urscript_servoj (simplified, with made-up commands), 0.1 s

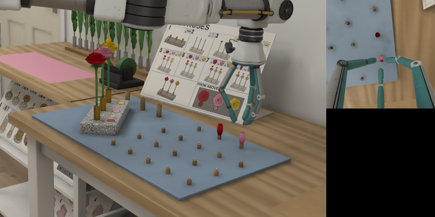R joints 86 41 -84 37 -95 88 -144, 702 -419 92, -1 0 -100, 77 -63 -1, 26, tips 0 -19 199, 17 10 199, -17 10 200. Torso joints 349. Base. Camera -320 -1257 515, 64 71 -30, 76 -65 5
servoj([1.4981, 0.7081, -1.4592, 0.6495, -1.6536, 1.5285, -2.5187])
rq_move(217)
set_thumb([0.000, -0.019, 0.199])
set_index([0.017, 0.010, 0.199])
set_middle([-0.017, 0.010, 0.200])
set_torso([0.349])
set_base([0.000, 0.000, 0.0000])

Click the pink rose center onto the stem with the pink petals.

servoj([1.4947, 0.7082, -1.4602, 0.6436, -1.6573, 1.5188, -2.5241])
set_index([0.017, 0.009, 0.199])
set_base([0.000, 0.000, 0.0003])
